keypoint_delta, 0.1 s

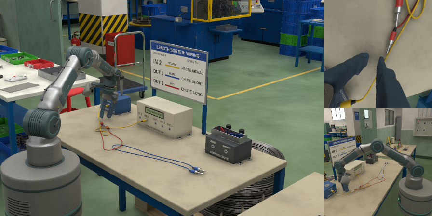R -336 886 2492, -23 97 -9, -90 -25 -36, 25. Base. Camera 1735, 0 32 95, 100 -1 0

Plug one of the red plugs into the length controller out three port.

R500515500501499503501500503 B500500500
